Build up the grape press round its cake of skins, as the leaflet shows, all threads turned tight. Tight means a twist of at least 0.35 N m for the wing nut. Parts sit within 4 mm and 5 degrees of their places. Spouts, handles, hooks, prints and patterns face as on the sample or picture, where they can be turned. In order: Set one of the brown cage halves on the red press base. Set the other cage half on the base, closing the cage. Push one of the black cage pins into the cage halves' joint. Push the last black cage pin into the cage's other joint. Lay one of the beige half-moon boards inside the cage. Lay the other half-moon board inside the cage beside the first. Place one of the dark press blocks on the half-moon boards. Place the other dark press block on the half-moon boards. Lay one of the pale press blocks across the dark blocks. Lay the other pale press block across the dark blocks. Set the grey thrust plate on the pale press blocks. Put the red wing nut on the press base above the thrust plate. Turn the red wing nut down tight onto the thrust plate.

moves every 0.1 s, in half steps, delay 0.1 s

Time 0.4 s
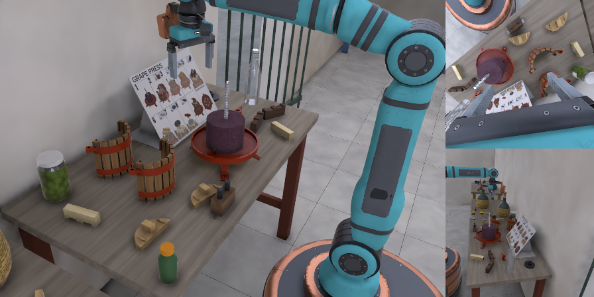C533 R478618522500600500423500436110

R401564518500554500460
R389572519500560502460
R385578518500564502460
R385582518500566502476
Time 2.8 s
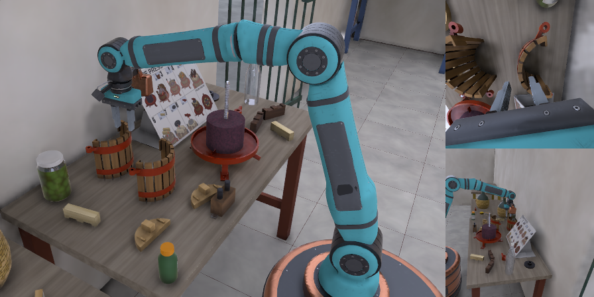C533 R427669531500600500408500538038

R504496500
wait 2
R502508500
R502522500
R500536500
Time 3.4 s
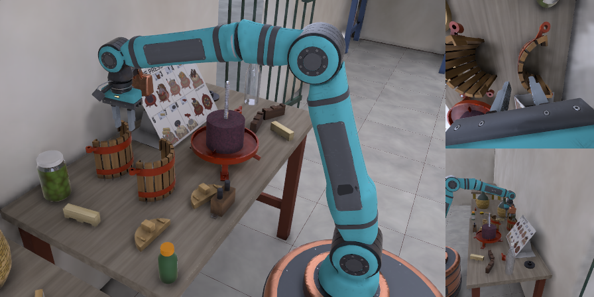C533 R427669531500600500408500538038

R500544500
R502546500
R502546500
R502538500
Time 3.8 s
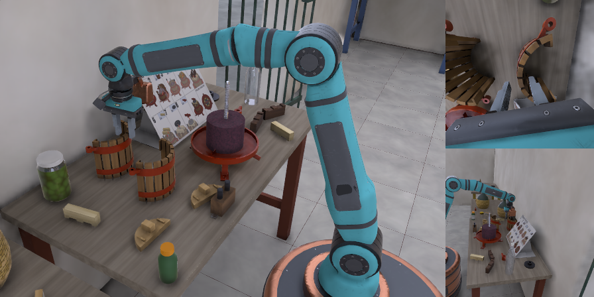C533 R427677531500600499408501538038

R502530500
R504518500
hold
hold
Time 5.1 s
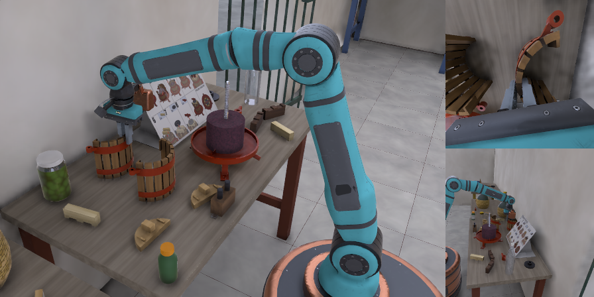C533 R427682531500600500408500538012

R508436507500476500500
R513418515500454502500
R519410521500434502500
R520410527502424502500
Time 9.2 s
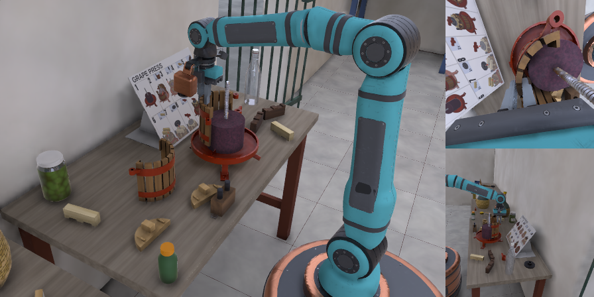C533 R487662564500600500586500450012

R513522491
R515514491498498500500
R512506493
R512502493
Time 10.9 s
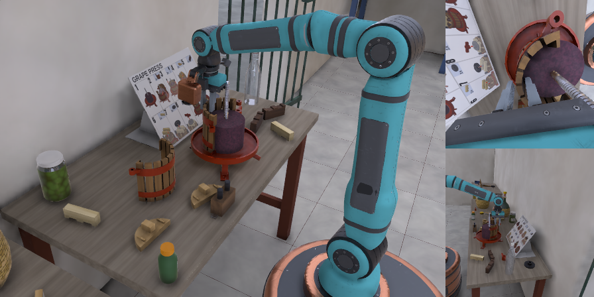C533 R490667562500600500587500450024

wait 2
R502480498
R500458498
R499430492
R493412482
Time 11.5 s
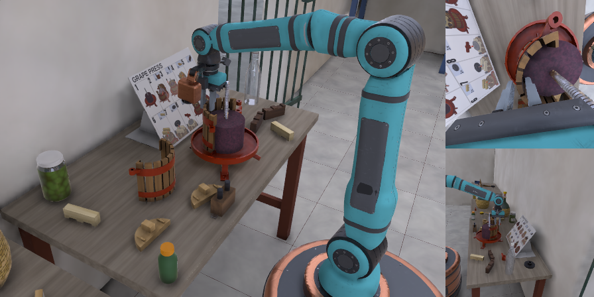C533 R490665562500600500587500450024

R481410451500498500500
R465422418500496500500
R453444389500494500500
R446464374500492500514
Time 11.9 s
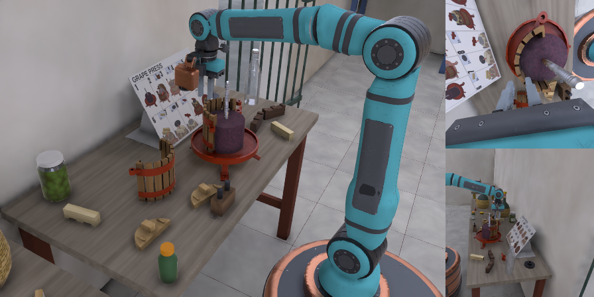C533 R487652556500600500587500451024

R443480366500492500500
R441492364500492500500
R441504362498492500500
R441516364498492500500
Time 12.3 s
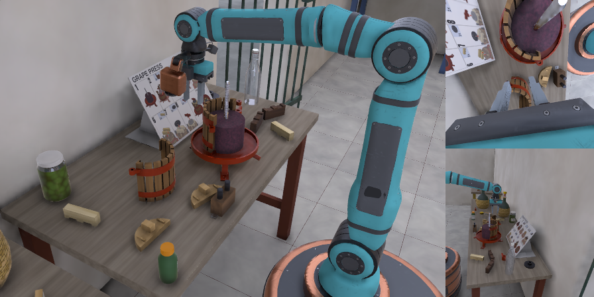C533 R478648536500600501589500455038

R443534368
R446550376498494502500
R455574395498494502500
R465588418500494502500
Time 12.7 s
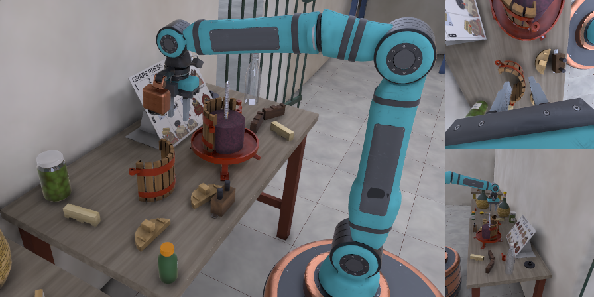C533 R469652515501600501591500458038

R479586447
R490572471
R499550490
R502530498
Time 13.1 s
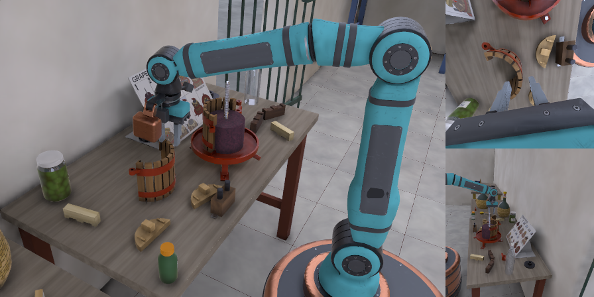C533 R464665504500600501592500460038

R502516500
hold
hold
hold
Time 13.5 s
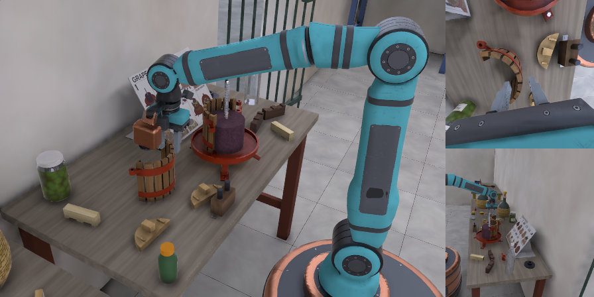C533 R464670504500600501592500460038

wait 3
R504496500
hold
hold
R502508502
R502520502
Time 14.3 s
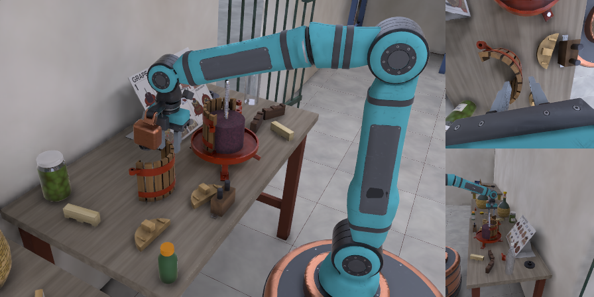C533 R464670504500600500592500460038

R502534502
R502542500498498500500
R504546500
R502544500
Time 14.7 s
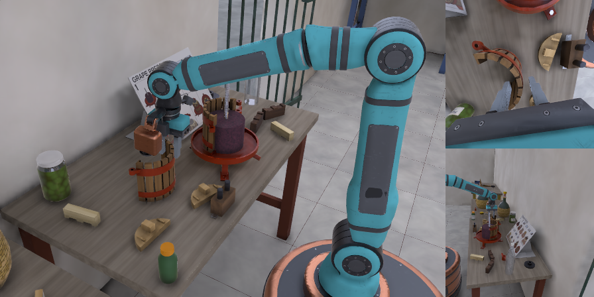C533 R464675504500600500592500461038

R504536498500500500500
R502528498
R502516498
R502508500
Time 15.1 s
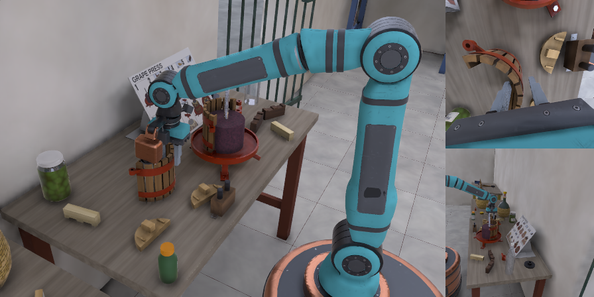C533 R464681504500600500592500461038

hold
R502500500500500500462
R502498500
hold
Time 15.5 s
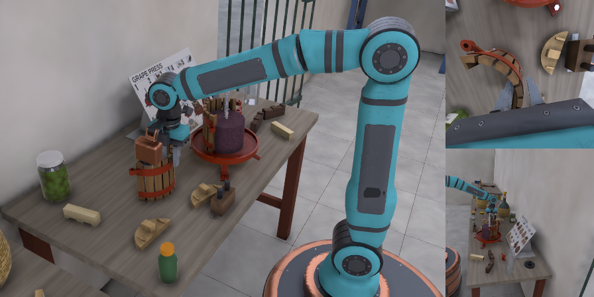C533 R464682504500600500592500461019

hold
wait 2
R502478500
R506456498
R526424494
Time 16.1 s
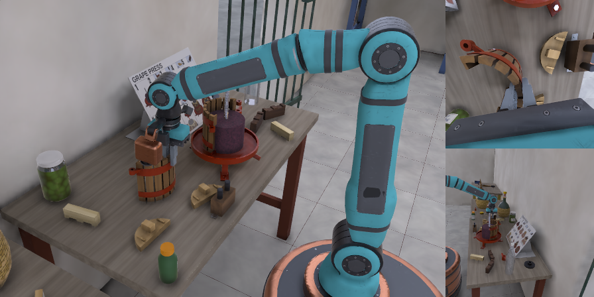C533 R464682504501600500592499461012

R551400487500502502500
R581388481500504502500
R604392477502506502500
R620402478502506502500
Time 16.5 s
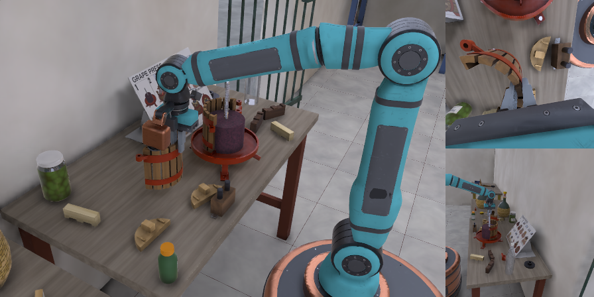C533 R472667502500600499592499460012

R628412480502508502500
R631416489500508500500
R633418497500508500500
R632418511500508500500
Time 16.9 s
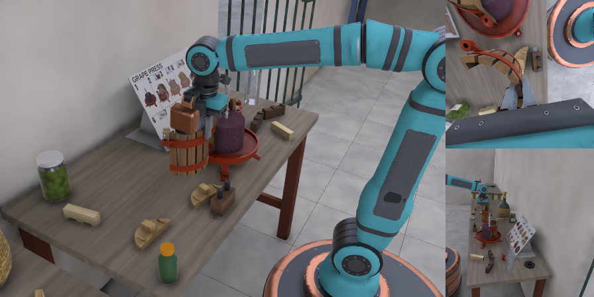C533 R492654499500600500590500456012

R631420527500510500500
R625426548500510500500
R620434570500510500500
R610450589
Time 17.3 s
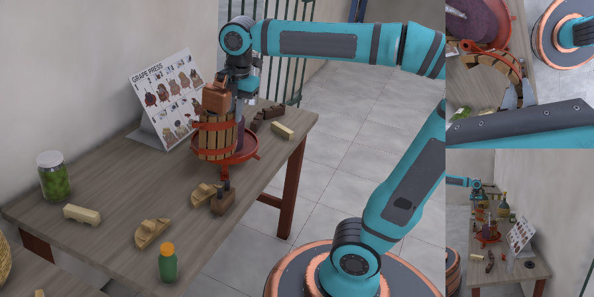C533 R512642504500600499588499452012

R603464605
R593486616
R582504622
R558534618
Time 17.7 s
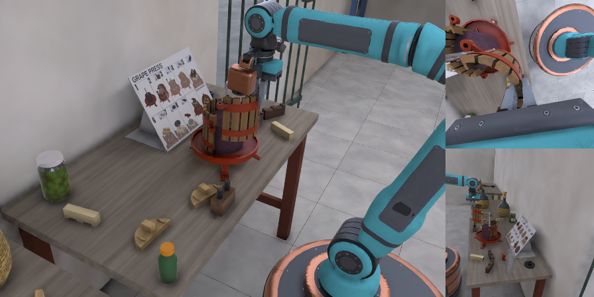C533 R528637521500600499587499450012

R533562606
R498588584
R474602560502500500500
R463594540
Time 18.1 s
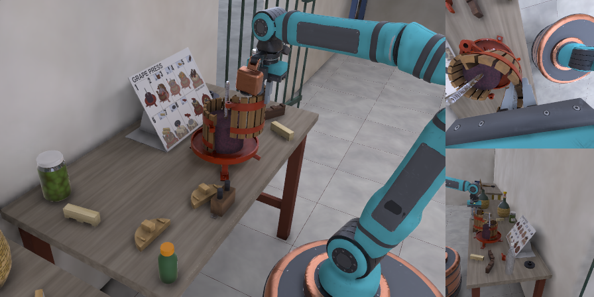C533 R532647537500600499586499450012

R466576526
R477550515
R486530507
hold
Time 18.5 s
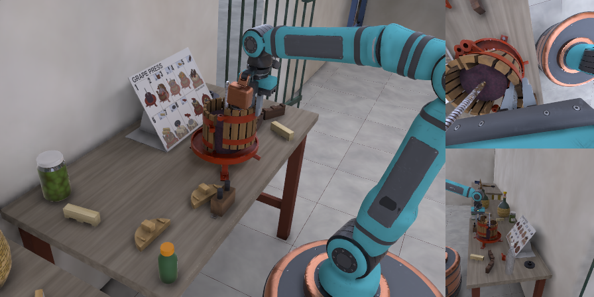C533 R527660541500600500586499450012

hold
hold
R500496500
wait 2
R500496500502500502500
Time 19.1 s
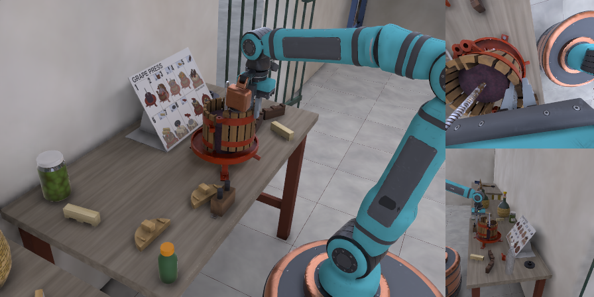C533 R526661541500600499586499450012

hold
R500506498
R500516498
R500524498
R500526500
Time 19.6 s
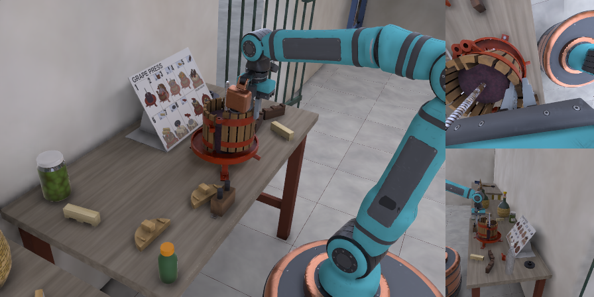C533 R526663541500600500586500450012

R500522500
R496514502
R492506505
R483500509
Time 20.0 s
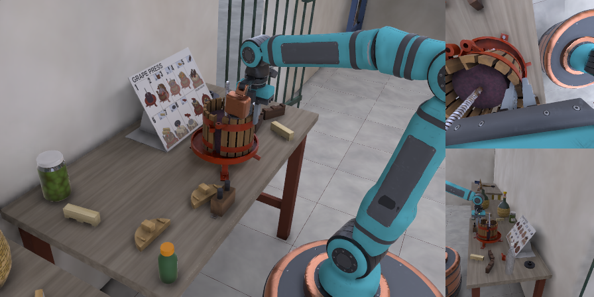C533 R526667542500600500586500450012

R481496511
R479496511
R481496511
R485496509
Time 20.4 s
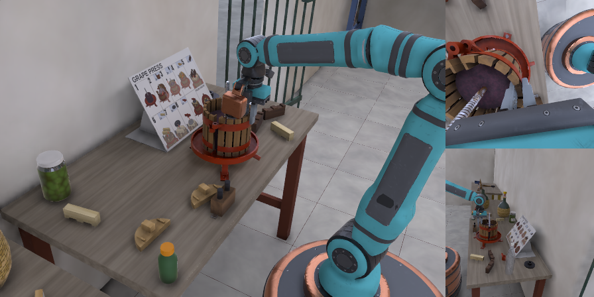C533 R523667543500600500586500450012

R490496505
hold
hold
hold
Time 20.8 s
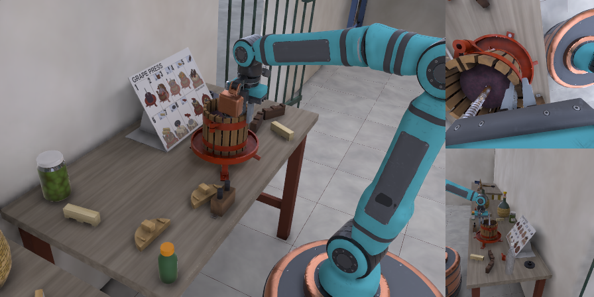C533 R521668544500600500587500450012

R500498500500500502512
hold
hold
R502500498
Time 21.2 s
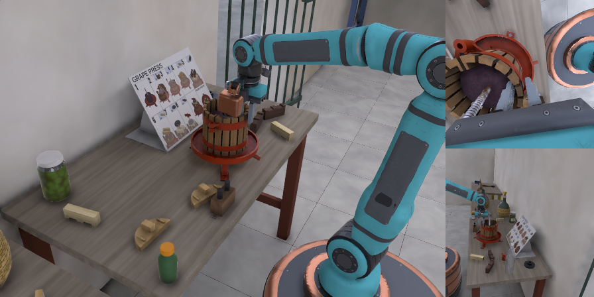C533 R521667544500600500587500450024

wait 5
R500498498
hold
hold
R500482498
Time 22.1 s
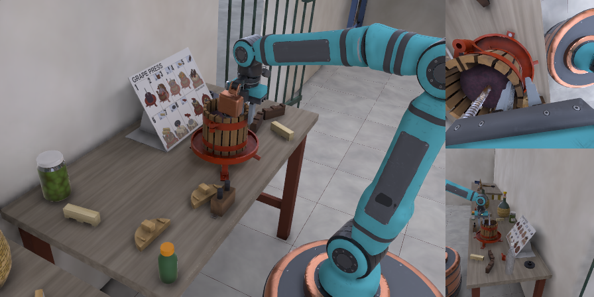C533 R521668544500600500587500450024

R500462498
R500436494
R499420484500498500500
R491418457500494500500
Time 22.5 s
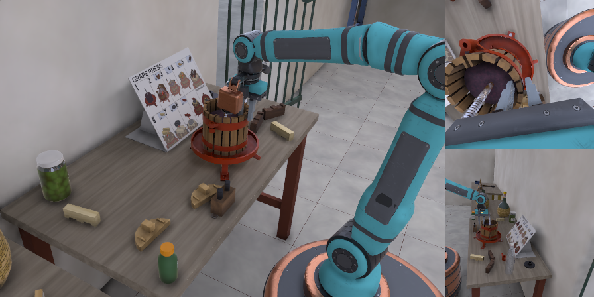C533 R521663544500600500587500450024

R481428425500492500510
R473456396500488500500
R468484378500488500500
R466516372500488500500
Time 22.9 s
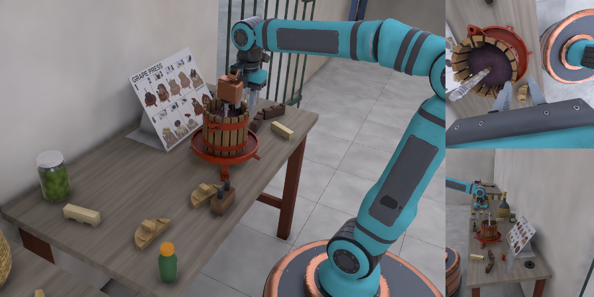C533 R518652535500600500588500453034

R464538371500488500500
R466554376500488500500
R468566380498486500500
R469578386498486500500
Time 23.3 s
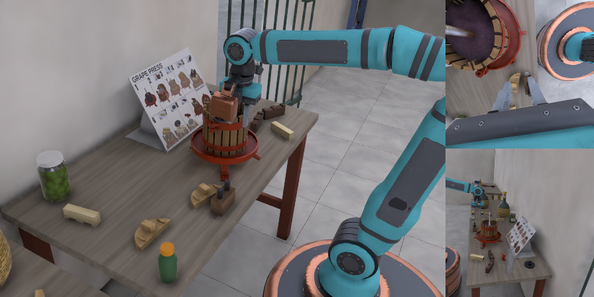C533 R513656515500600501591500459034

R473586394498486502500
R478596412498488502500
R484600433
R491588459
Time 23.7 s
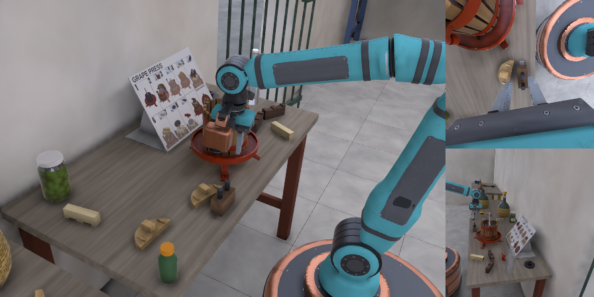C533 R508669498500600501594500466034

R495570478
R499546490500498500500
R502528496
hold
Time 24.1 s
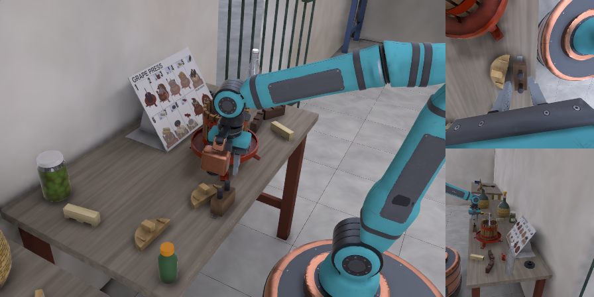C533 R506681493500600500595500468034

R502504500
hold
hold
hold
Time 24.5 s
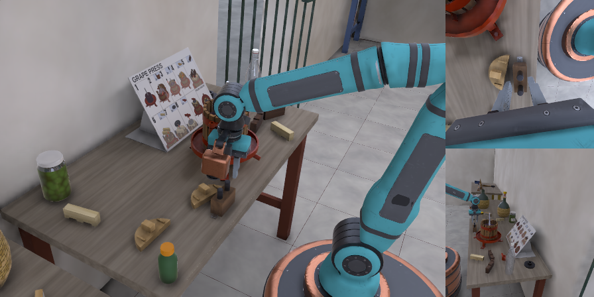C533 R506683493500600500595500468034

R502510498
R502522498
R502536498
R502542500
R502538500
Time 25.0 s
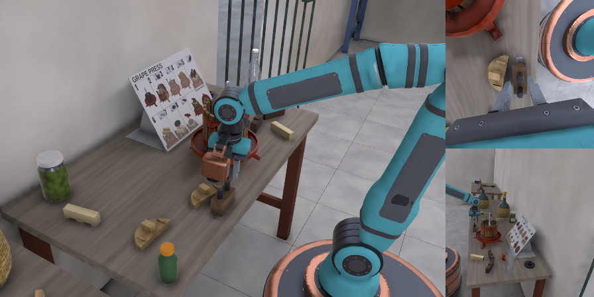C533 R507686493500600500595500468034

R502532500
hold
hold
hold
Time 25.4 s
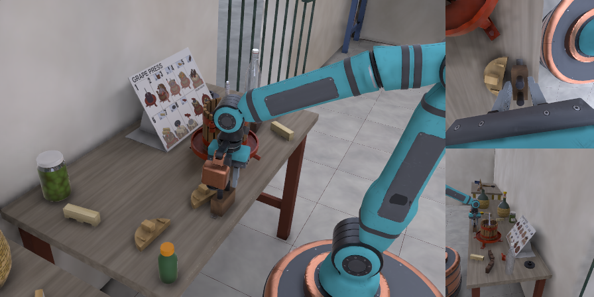C533 R507692493500600500595500468034

R500500498500500502466
hold
hold
R502498500
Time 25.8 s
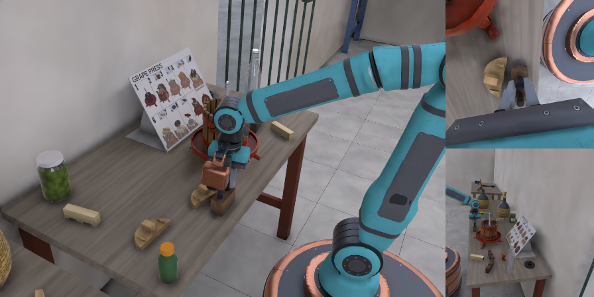C533 R506692493500600500595500468016

hold
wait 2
R502480498
R502460498
R502434498
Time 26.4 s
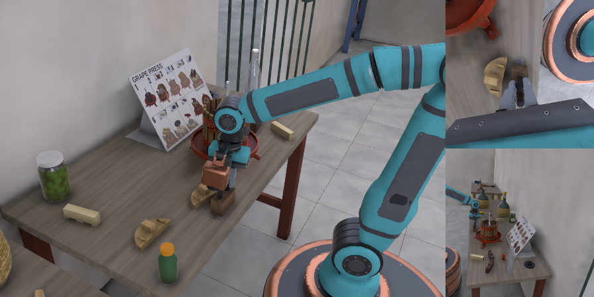C533 R507692493500600500595500468016

R502414502
R503398514500496500500
R506386528500492500500
R513380551500486500500
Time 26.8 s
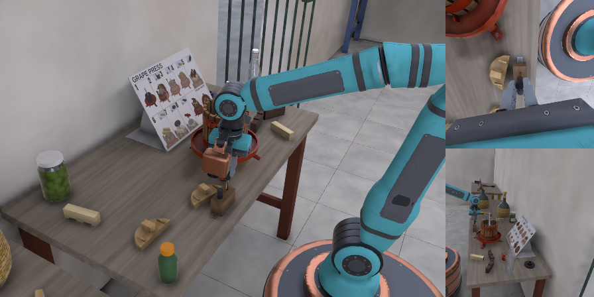C533 R507680494499600500595501469016

R515380571500482498500
R518382587500478498500
R520386597500478498500
R521392606502478500500
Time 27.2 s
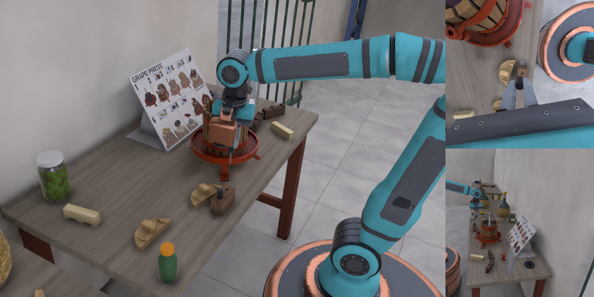C533 R508662503499600499597500477016

R521398612502478500500
R520406618502478500500
R518412621502478498500
R518420627502478498500
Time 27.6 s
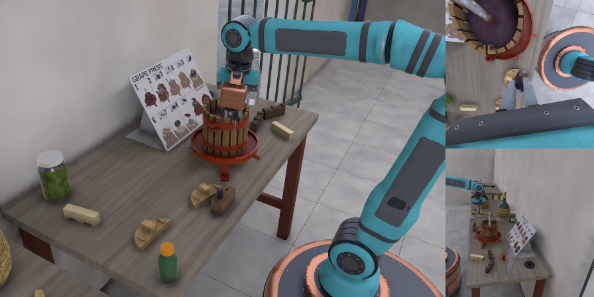C533 R511645520499600499599501490016

R519426634502478498500
R519438638502478498500
R519450642502478498500
R517470645502478500500
